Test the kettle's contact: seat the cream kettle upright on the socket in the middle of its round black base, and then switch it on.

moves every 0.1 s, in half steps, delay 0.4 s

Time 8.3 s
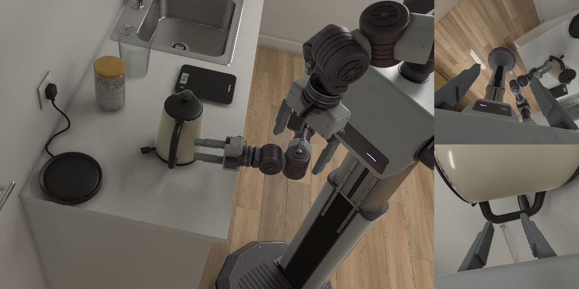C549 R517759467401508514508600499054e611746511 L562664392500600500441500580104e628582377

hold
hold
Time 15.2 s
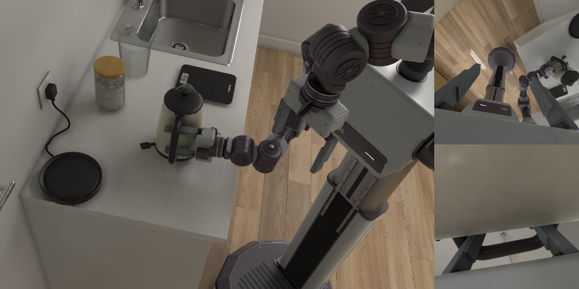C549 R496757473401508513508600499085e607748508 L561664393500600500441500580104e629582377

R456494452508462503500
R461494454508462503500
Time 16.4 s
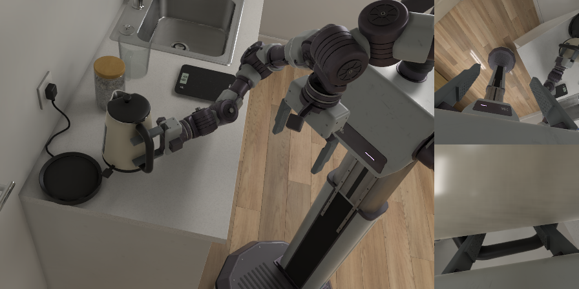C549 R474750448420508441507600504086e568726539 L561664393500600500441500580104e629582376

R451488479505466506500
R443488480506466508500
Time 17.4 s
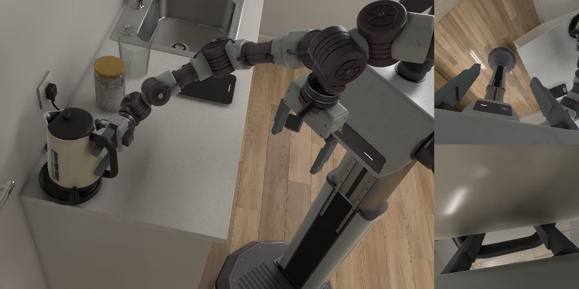C549 R451752436466508406503600507088e534715525 L561664393500600500441500580104e629581376

hold
R504490500501500506500
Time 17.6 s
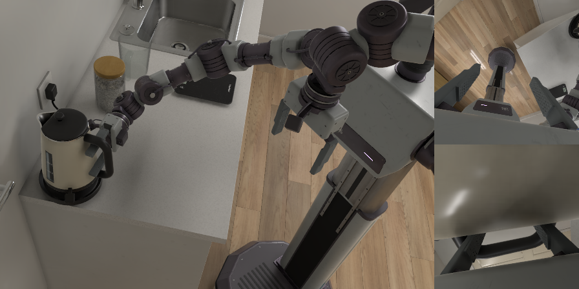C549 R448752436469508405503600507088e531714521 L561664393500600500441500580104e629581376

hold
hold
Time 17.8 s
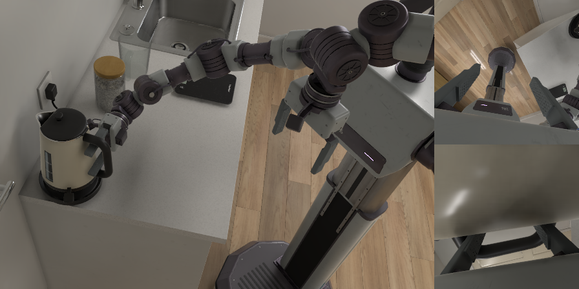C549 R448751436468508405502600508088e530713520 L561664393500600500441500580104e630581376

hold
hold
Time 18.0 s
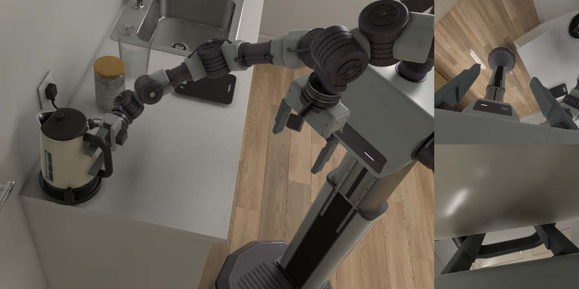C549 R448751436468508406502600508088e530713520 L561664393500600500441500580104e630581376

hold
hold
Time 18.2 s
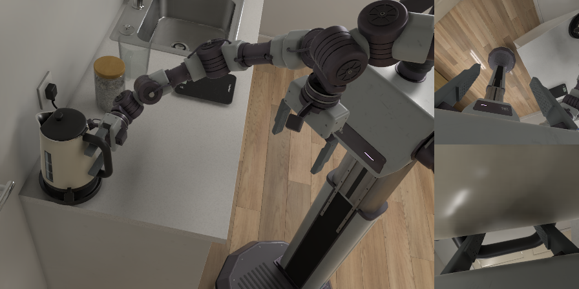C549 R448751436468508405503600508088e530713520 L561664393500600500441500580104e629581376

hold
hold
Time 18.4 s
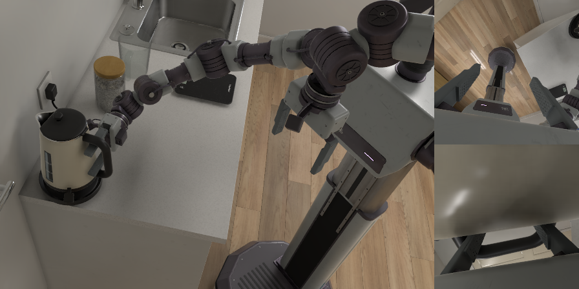C549 R448751436468508405503600507088e530713520 L561664393500600500441500580104e629581376

hold
R506490499
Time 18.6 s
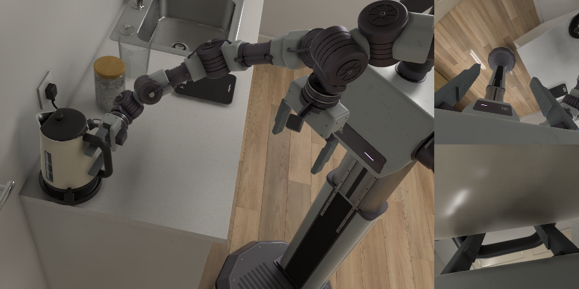C549 R448751436468508405503600507088e530713520 L561664393500600500441500580104e629581376

hold
hold
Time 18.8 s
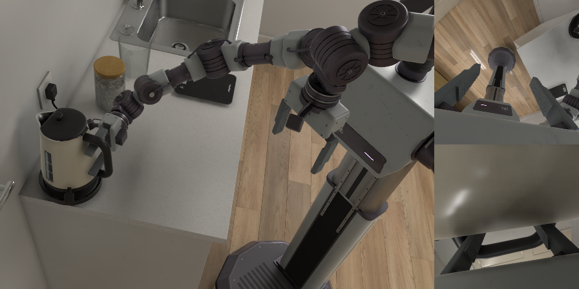C549 R448751436468508406503600507088e530713520 L561664393500600500441500580104e629581376

hold
hold
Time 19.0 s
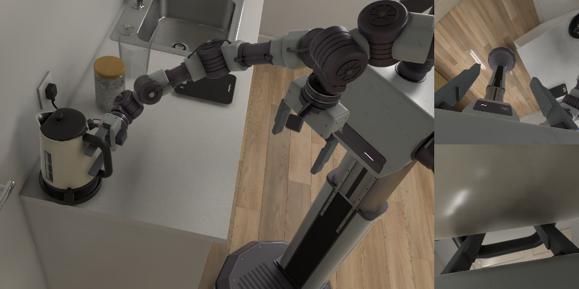C549 R448751436468508406503600508088e530713520 L561664393500600500441500580104e629581376

hold
hold
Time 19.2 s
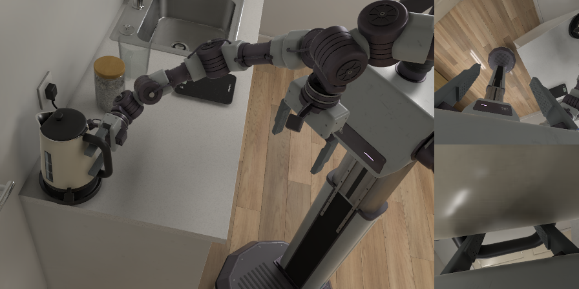C549 R448751436468508405503600507088e530713520 L561664393500600500441500580104e629581376

hold
hold
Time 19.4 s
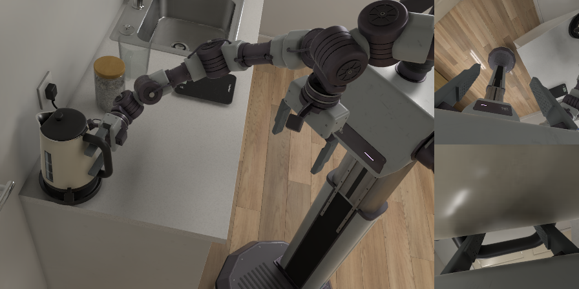C549 R448751436468508405503600507088e530713520 L561664393500600500441500580104e629581376

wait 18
R506500499505500511500
R508514498508500512500
R509526496510500513500
R511530495510500513500
